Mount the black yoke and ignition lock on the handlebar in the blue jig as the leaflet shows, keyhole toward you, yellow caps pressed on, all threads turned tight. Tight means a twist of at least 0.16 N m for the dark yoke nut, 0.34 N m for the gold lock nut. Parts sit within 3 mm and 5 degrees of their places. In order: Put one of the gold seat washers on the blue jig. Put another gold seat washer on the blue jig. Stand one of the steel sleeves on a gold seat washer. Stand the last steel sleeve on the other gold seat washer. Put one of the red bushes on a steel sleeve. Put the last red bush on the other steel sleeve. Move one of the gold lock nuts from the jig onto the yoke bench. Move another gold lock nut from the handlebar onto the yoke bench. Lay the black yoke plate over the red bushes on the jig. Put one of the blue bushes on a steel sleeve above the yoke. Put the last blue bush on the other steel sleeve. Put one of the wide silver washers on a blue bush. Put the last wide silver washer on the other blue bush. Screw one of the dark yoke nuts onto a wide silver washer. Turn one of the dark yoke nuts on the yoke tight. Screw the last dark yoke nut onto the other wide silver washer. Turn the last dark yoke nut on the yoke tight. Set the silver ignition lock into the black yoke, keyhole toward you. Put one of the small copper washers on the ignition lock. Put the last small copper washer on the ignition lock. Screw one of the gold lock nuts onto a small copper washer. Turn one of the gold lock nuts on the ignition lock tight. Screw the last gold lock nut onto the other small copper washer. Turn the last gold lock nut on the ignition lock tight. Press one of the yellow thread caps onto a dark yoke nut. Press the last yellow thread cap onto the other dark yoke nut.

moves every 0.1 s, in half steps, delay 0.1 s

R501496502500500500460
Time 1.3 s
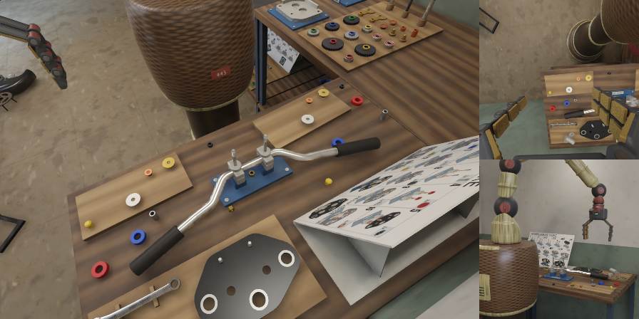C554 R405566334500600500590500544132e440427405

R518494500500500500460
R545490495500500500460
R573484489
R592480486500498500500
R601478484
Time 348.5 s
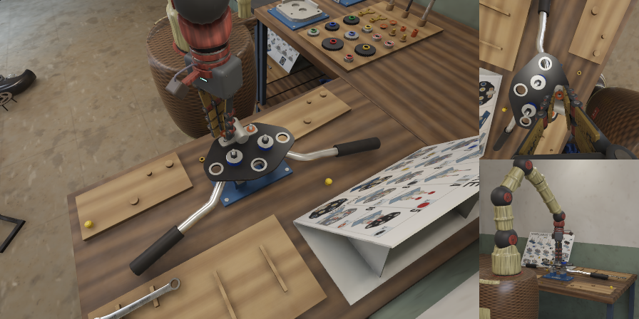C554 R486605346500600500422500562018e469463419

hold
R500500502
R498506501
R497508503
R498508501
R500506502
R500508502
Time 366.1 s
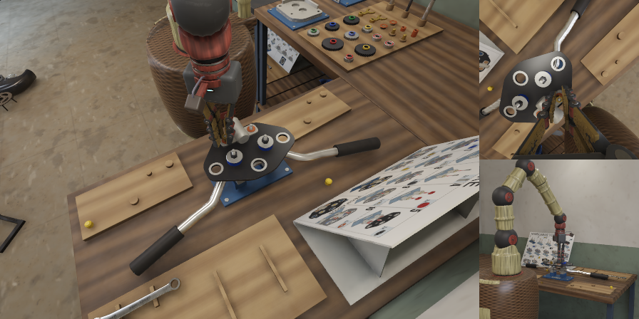C554 R486608345499600500404499527013e469465416

R495498505498596500500
R495496505498602500500
R494496507500602500500
R496496507500594500500
R497496503498562500500
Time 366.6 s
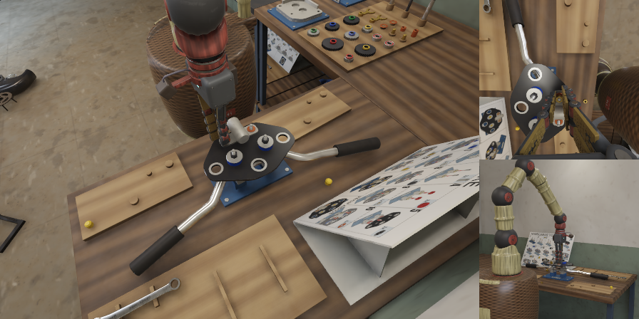C554 R484608346500600500455500589013e469464416

R500496502
R500496500500506500500
hold
hold
R500496500498500500510
R500496500498500500505
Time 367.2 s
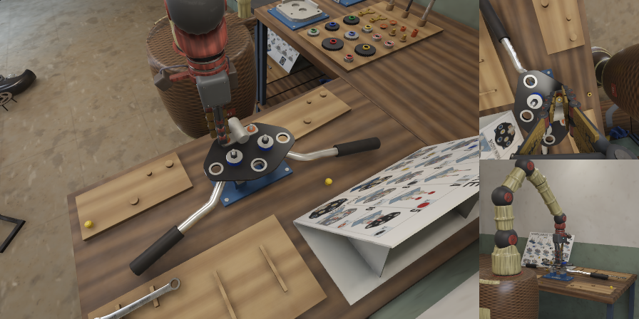C554 R484608346500600500472500596013e469464417

R500496500500498500500
R500496498500488500500
R501496496500458498500
R503498497499424498500
R503498497500406500500
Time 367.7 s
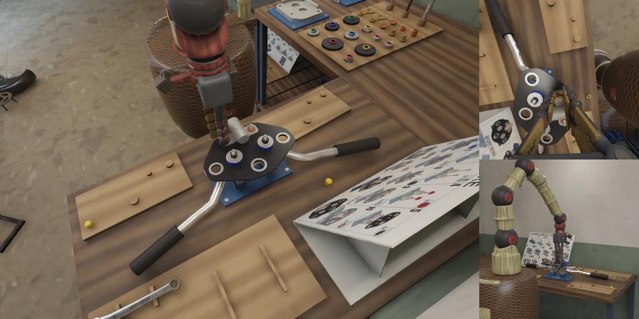C554 R484608346500600500460500591018e469464417

R505498497500402500500
R505498497500402500500
R504498499499408498500
R504496501500440498500
R500496502500476500500
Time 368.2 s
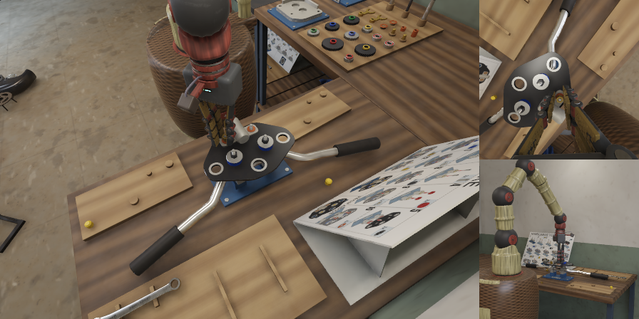C554 R486608344500600500405500531018e469465416

hold
hold
R500498502500502500490
hold
hold
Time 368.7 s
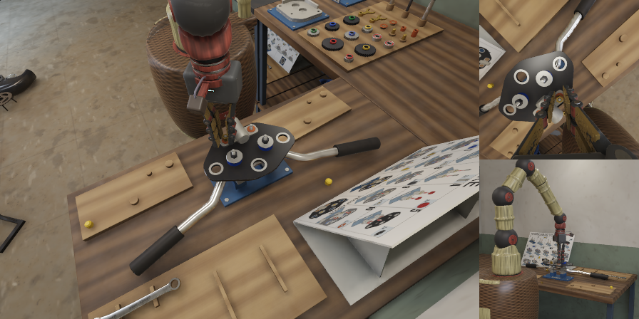C554 R486608344500600500402500521018e469465416

R498496501500502500500
R498496501500504500500
R498496501500512500500
R495498503498542500500
R493498504498574500500
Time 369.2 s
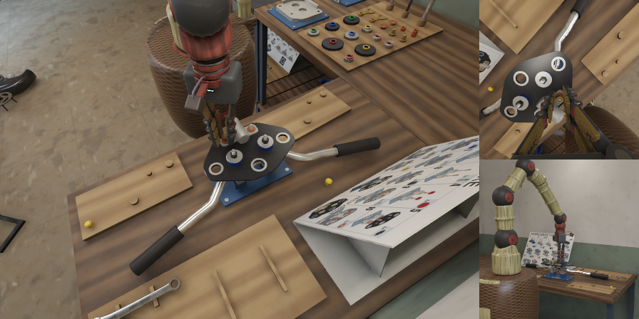C554 R486608344500600500404500528016e469465416

R494498507500594500500
R494498507500600500500
R494498507500600500500
R496498507500592500500
R497498503500560500500
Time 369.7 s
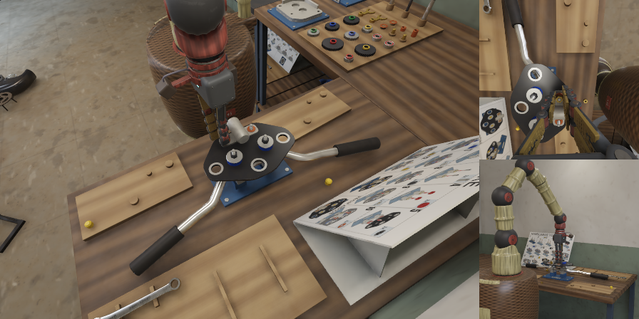C554 R484608346500600500455500589014e469464417

hold
R500496500
hold
R500498500498500500510
R500498500498500500504
hold
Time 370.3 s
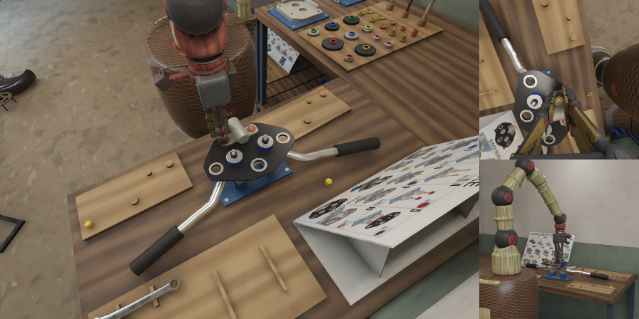C554 R484608346500600500472500596014e468464417

R500496500500496500500
R500496498500488500500
R500498498500458500500
R501498496500424500500
R503498497500404500500
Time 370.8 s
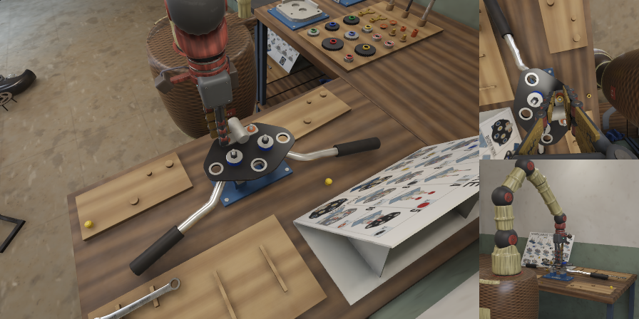C554 R484608346500600500460500592018e469464417

R505496497500400498500
R504496499500402498500
R504498499498410500500
R504498501498442500500
R501498502500476500500
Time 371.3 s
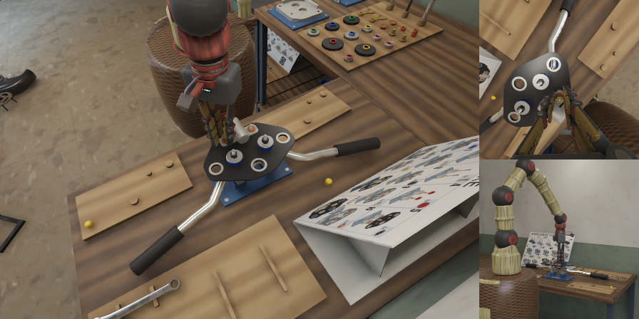C554 R486608344500600500405500531018e469465416

hold
hold
R500496502500502500490
hold
hold
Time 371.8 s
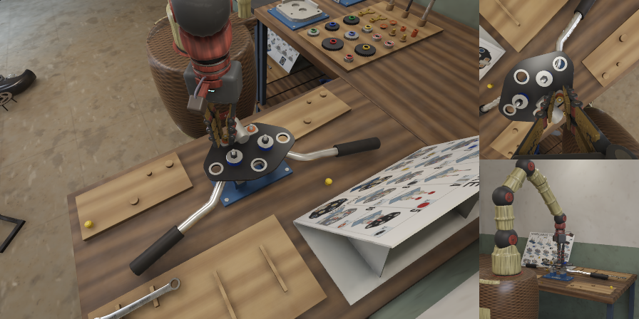C554 R486608345500600500402500521018e469465416

hold
R500498502500504498500
R500498502500512498500
R497498503500544500500
R495498503498576500500
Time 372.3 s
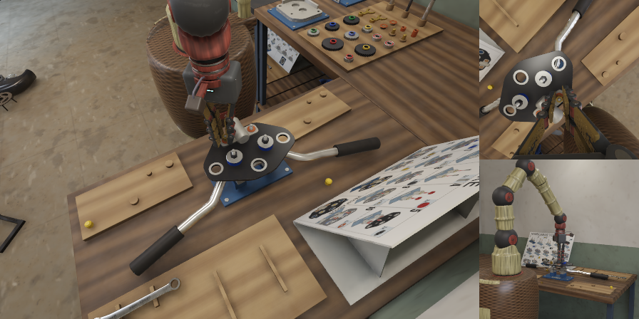C554 R486608345500600500403500524015e469465416

R495498505498596500500
R494496507500602500500
R494496507500602500500
R496496507500594500500
R497496505500560500500
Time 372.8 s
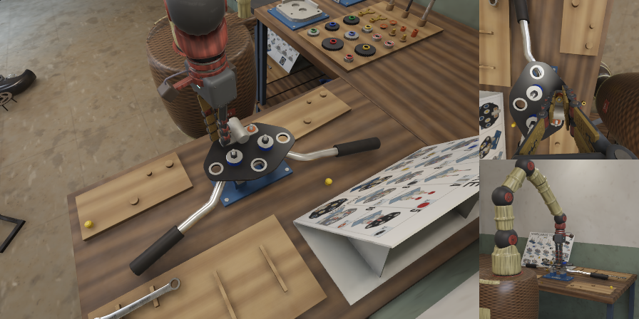C554 R484608346500600500448500585014e469464417

R500496502500526500500
hold
hold
R500498500498500500510
R500498500498498500504
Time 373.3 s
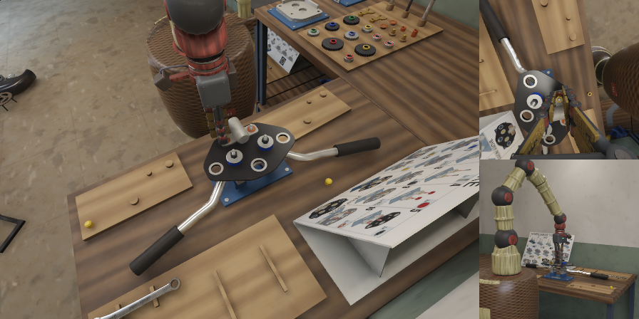C554 R484608346500600500472500596014e469464417

R500496500500496500500
R500496500500488500500
R500498498500458500500
R503498495500424500500
R503498495500406500500
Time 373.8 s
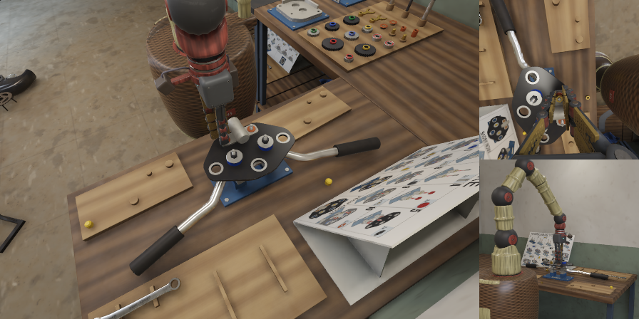C554 R484608346500600500453500588015e469464417

R505496497500402498500
R504496499500402498500
R504496499499408498500
R504498501498440500500
R501498502500476500500
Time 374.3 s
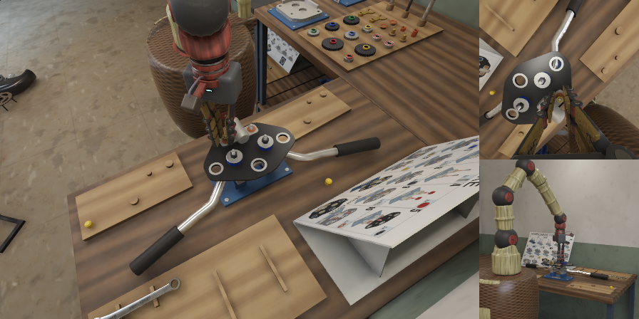C554 R486608345500600500403500525018e469464416

hold
hold
R498498501500502500490
hold
hold
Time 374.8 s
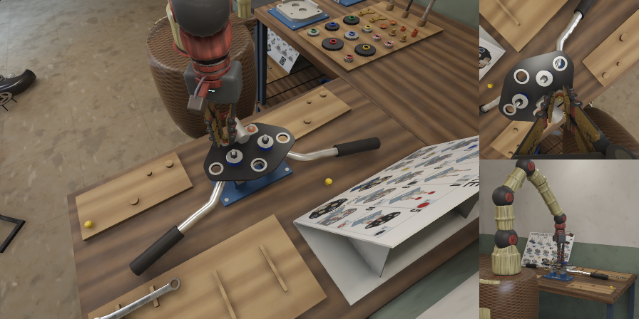C554 R486608345500600500402500521018e469465416

R500496502500502500500
R500496502498504500500
R500496502498512500500
R497496503500542500500
R495496503500576500500
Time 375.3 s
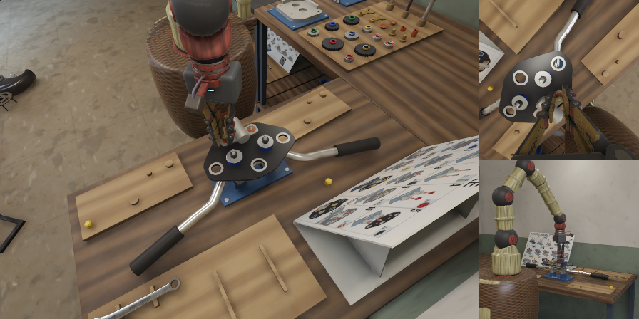C554 R486609345500600500404500527014e469464416

R495496505500596500500
R494496507500602500500
R494496507500600500500
R496496507500594500500
R497496505500560500500
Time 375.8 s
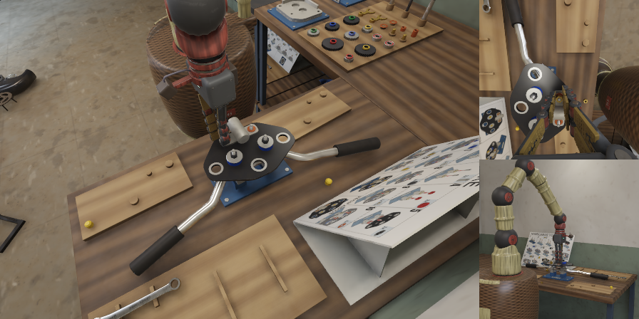C554 R484609346500600500455500589014e469464417

R500496502500524500500
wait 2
R500496500500500500510
R500496500500500500504
R500496500500496500500
R500496500498488500500
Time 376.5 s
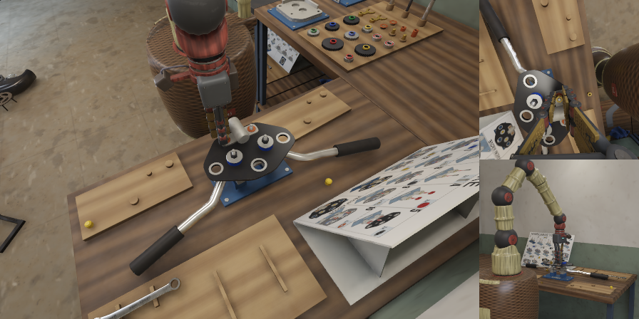C554 R484609346499600500472500596014e469464417

R500496498500458498500
R500498498500424498500
R503498497500404500500
R505498497500400500500
R507496498500402500500
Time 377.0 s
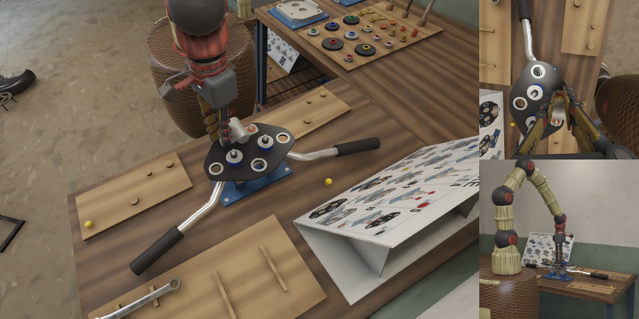C554 R485608345500600500432500573018e469464416

R506496499500410498500
R502496500500442500500
R500498500500476500500
hold
hold
